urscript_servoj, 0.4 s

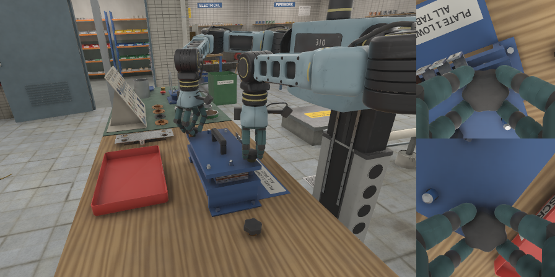R joints 96 35 -101 100 -87 82 -149, 469 -108 991, 0 0 -100, 83 56 0, 15, tips 20 -15 128, 19 16 129, -19 18 130, -19 -20 130. L joints 92 44 -96 128 -92 85 153, 350 108 992, 0 0 -100, 36 93 0, 17, tips 20 16 129, 19 -17 130, -19 -18 130, -19 18 130. Torso joints 745. Base. Camera 603 631 1291, -23 -88 -41, -96 26 -3
servoj([1.6749, 0.6042, -1.7545, 1.7481, -1.5139, 1.4289, -2.6007]) # right
rq_move(221) # right
set_thumb([0.020, -0.015, 0.128]) # right
set_index([0.019, 0.016, 0.129]) # right
set_middle([-0.019, 0.018, 0.130]) # right
set_ring([-0.019, -0.020, 0.130]) # right
servoj([1.6130, 0.7715, -1.6814, 2.2382, -1.5990, 1.4858, 2.6650]) # left
rq_move(216) # left
set_thumb([0.020, 0.016, 0.129]) # left
set_index([0.019, -0.017, 0.130]) # left
set_middle([-0.019, -0.018, 0.130]) # left
set_ring([-0.019, 0.018, 0.130]) # left
set_torso([0.745])
set_base([0.000, 0.000, 0.0000])

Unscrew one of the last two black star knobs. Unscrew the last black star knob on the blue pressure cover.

servoj([1.6864, 0.6041, -1.7603, 1.7497, -1.5025, 1.4282, -2.8440]) # right
rq_move(157) # right
set_thumb([0.019, -0.031, 0.131]) # right
set_index([0.019, 0.031, 0.131]) # right
set_middle([-0.019, 0.030, 0.131]) # right
set_ring([-0.019, -0.030, 0.131]) # right
servoj([1.6359, 0.7706, -1.6969, 2.2359, -1.5844, 1.4750, 2.9032]) # left
rq_move(188) # left
set_thumb([0.019, 0.024, 0.129]) # left
set_index([0.019, -0.026, 0.130]) # left
set_middle([-0.019, -0.026, 0.130]) # left
set_ring([-0.019, 0.026, 0.130]) # left
set_torso([0.744])
set_base([0.000, 0.000, -0.0002])
